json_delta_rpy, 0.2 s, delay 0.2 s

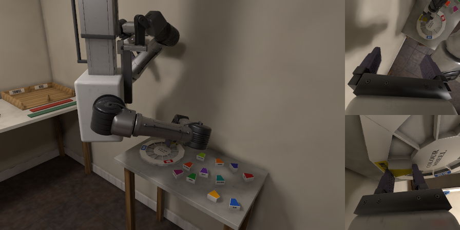R 337 158 826, -27 28 -92, -73 -69 0, 44. L 130 374 1297, 50 -4 -87, -39 -90 -18, 94. Base. Camera 181 -1030 1534, 12 91 -41, 99 -11 5

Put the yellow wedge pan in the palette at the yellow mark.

{"right": {"position": {"x": 0.1, "y": -0.1, "z": -0.9}, "grip": 0.62}}
